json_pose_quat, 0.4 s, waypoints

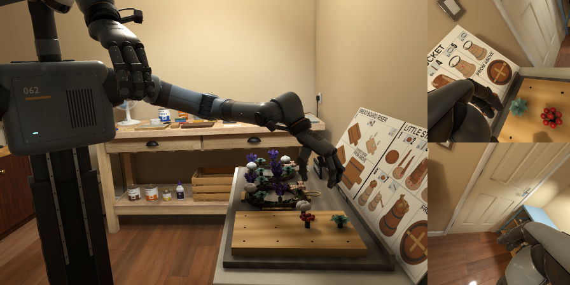R 502 65 429, 0 0 -100, 100 0 0, 96, tips 17 -13 122, 29 106 123, 6 107 125, -18 107 121. L 561 536 151, -1 1 -100, -97 -23 1, 59, tips 17 -9 123, 27 -85 125, 6 -85 125, -13 -40 67. Base. Camera 1076 -144 449, -81 54 -21, 57 82 -7
{"right": {"position": [0.502, 0.065, 0.429], "rotation": [0.001, 0.707, 0.707, 0.000], "gripper": 0.096, "thumb": [0.017, -0.013, 0.122], "index": [0.029, 0.106, 0.123], "middle": [0.006, 0.107, 0.125], "ring": [-0.018, 0.107, 0.121]}, "left": {"position": [0.561, 0.536, 0.151], "rotation": [0.002, 0.785, -0.619, -0.008], "gripper": 0.059, "thumb": [0.017, -0.009, 0.123], "index": [0.027, -0.085, 0.125], "middle": [0.006, -0.085, 0.125], "ring": [-0.013, -0.040, 0.067]}, "base": [0.000, 0.000, 0.000]}

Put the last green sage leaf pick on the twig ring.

{"right": {"position": [0.501, 0.065, 0.429], "rotation": [0.000, 0.707, 0.707, 0.000]}, "left": {"position": [0.635, 0.534, 0.143], "rotation": [-0.002, 0.834, -0.552, -0.004], "middle": [0.006, -0.084, 0.124]}}
